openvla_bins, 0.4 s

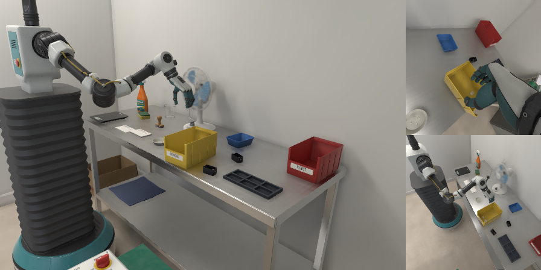R -100 -155 1479, -12 89 44, 96 21 -18, 49, tips 15 16 124, 21 79 125, 4 80 125, -12 80 122, -27 81 109. Camera 1414, 3 -94 -33

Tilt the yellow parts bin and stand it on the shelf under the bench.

129 168 137 95 171 113 125 127 128 128 128 127 128 128 128 128 128 128 128 128 128 128
